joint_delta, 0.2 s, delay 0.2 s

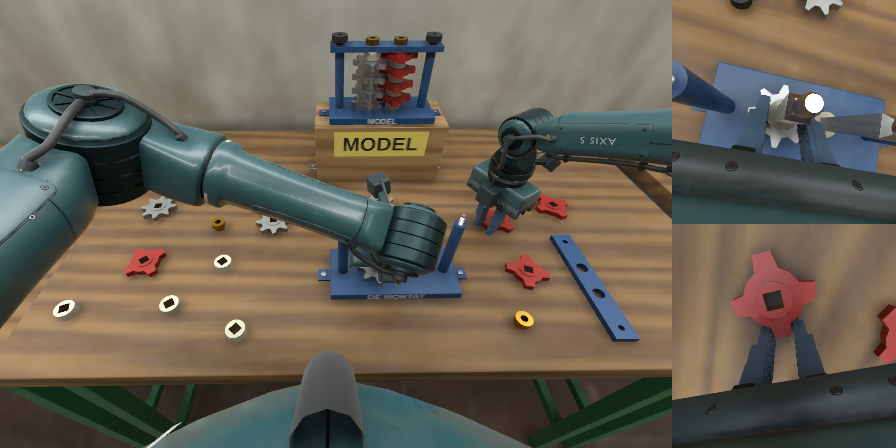R joints 97 40 -123 72 -78 65 90, 555 -312 13, 2 -4 -100, -87 -49 0, 20. L joints 91 -1 -108 99 -127 82 109, 445 -81 60, 57 0 -82, 0 -100 0, 29. Torso joints 369. Base. Camera 110 -1 478, 70 -1 -72, -2 -100 0

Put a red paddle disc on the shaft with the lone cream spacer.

R499500500499500500498480 L485497487492484491506471 B500500500
